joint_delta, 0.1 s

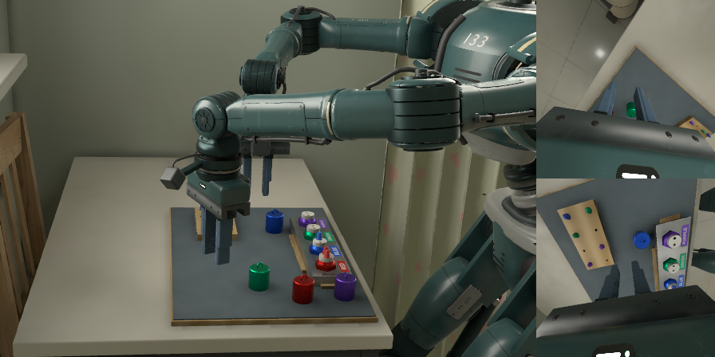R joints 88 28 -97 98 -93 83 -19, 447 -82 107, -1 0 -100, -100 1 1, 22. L joints 94 36 -105 80 -84 79 -113, 541 210 116, 0 0 -100, 41 -91 0, 31. Torso joints 352. Base. Camera 625 1305 622, -13 -93 -33, -99 12 5

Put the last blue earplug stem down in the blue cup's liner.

R493531500429501493399500 L500500500499500500500500
